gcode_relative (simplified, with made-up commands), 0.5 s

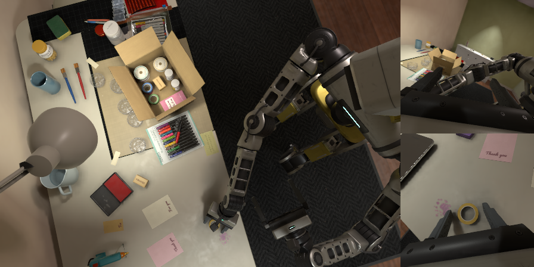R 641 83 16, 55 27 -79, 44 -90 0, 69. L 418 49 328, -16 -98 -7, -97 15 18, 110. Camera 553 -128 1134, -8 -12 -99, -81 58 -1

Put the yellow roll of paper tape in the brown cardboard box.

T1 G91 G1 X0.6 Y0.2 Z-0.4 A0.0 B0.0 C0.0 S39.0
T2 G91 G1 X0.0 Y0.1 Z0.0
